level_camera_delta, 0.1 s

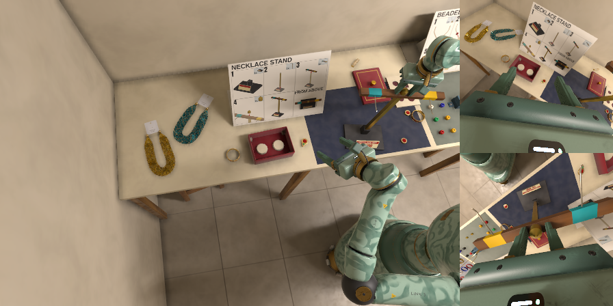R 602 927 555, -1 100 -1, -99 -1 16, 36. L 319 902 336, -41 62 66, 85 0 53, 79. Base. Camera 2109, 0 94 33, 100 0 0

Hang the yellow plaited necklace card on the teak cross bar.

R500501500501443501500 L500500500 B500500500
